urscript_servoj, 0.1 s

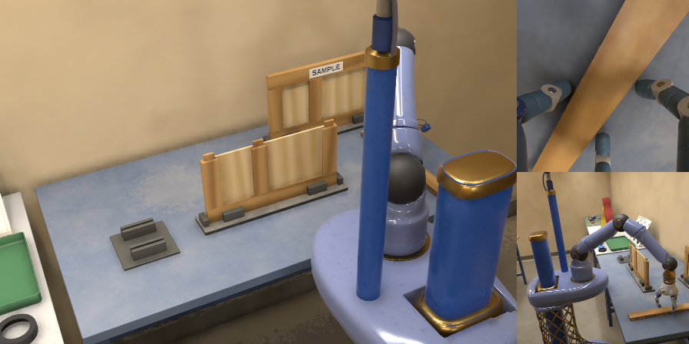R joints 30 51 -9 84 10 45 -132, 497 -316 25, 0 0 -100, 1 100 0, 75, tips 0 -45 147, 40 23 147, -39 23 147. Torso joints 592. Base. Camera -905 756 1106, 77 -33 -55, -43 -90 -5
servoj([0.5204, 0.8879, -0.1598, 1.4704, 0.1742, 0.7933, -2.3091])
rq_move(120)
set_thumb([0.000, -0.045, 0.147])
set_index([0.040, 0.023, 0.147])
set_middle([-0.039, 0.023, 0.147])
set_torso([0.592])
set_base([0.000, 0.000, 0.0000])

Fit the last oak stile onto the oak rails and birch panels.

servoj([0.5252, 0.9012, -0.1547, 1.4716, 0.1751, 0.7774, -2.3115])
rq_move(126)
set_thumb([0.000, -0.044, 0.147])
set_index([0.038, 0.022, 0.147])
set_middle([-0.038, 0.022, 0.147])
